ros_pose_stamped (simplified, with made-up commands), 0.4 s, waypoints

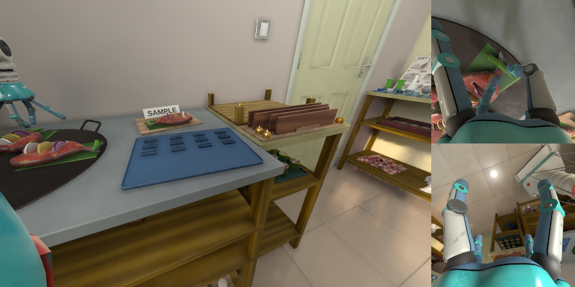R 301 -379 313, 0 0 -100, 0 100 0, 126, tips 0 -73 123, 72 0 123, 0 72 123, -72 0 123. L 134 853 43, 1 0 -100, 47 88 1, 18, tips 0 15 123, 96 0 109, 0 -16 123, -92 0 112. Base. Head 40 27. Camera 147 59 221, 68 57 -45, 64 -77 0
right_pose: {position: {x: 0.3009, y: -0.3788, z: 0.3132}, orientation: {x: 0.000, y: -1.000, z: 0.000, w: 0.001}}
right_gripper: {position: 0.1261}
right_thumb: {thumb_x: 0.0000, thumb_y: -0.0726, thumb_z: 0.1232}
right_index: {index_x: 0.0724, index_y: 0.0000, index_z: 0.1233}
right_middle: {middle_x: 0.0000, middle_y: 0.0724, middle_z: 0.1233}
right_ring: {ring_x: -0.0724, ring_y: 0.0000, ring_z: 0.1233}
left_pose: {position: {x: 0.1336, y: 0.8531, z: 0.0431}, orientation: {x: 0.240, y: 0.971, z: 0.002, w: 0.003}}
left_gripper: {position: 0.0176}
left_thumb: {thumb_x: 0.0000, thumb_y: 0.0155, thumb_z: 0.1227}
left_index: {index_x: 0.0962, index_y: 0.0000, index_z: 0.1086}
left_middle: {middle_x: 0.0000, middle_y: -0.0155, middle_z: 0.1229}
left_ring: {ring_x: -0.0923, ring_y: 0.0000, ring_z: 0.1119}
base: {forward: 0.0000, left: 0.0000, turn_left: 0.000}
head: {pan: 0.698, tilt: 0.471}

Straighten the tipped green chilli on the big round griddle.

right_pose: {position: {x: 0.3008, y: -0.3789, z: 0.3132}, orientation: {x: 0.000, y: -1.000, z: 0.000, w: 0.000}}
right_index: {index_x: 0.0723, index_y: 0.0000, index_z: 0.1233}
left_pose: {position: {x: 0.1332, y: 0.8527, z: 0.0224}, orientation: {x: 0.240, y: 0.971, z: 0.002, w: 0.003}}
left_gripper: {position: 0.0178}
left_thumb: {thumb_x: 0.0000, thumb_y: 0.0155, thumb_z: 0.1225}
left_index: {index_x: 0.0963, index_y: 0.0000, index_z: 0.1088}
left_middle: {middle_x: 0.0000, middle_y: -0.0159, middle_z: 0.1231}
left_ring: {ring_x: -0.0959, ring_y: 0.0000, ring_z: 0.1085}
base: {forward: 0.0000, left: 0.0001, turn_left: 0.000}
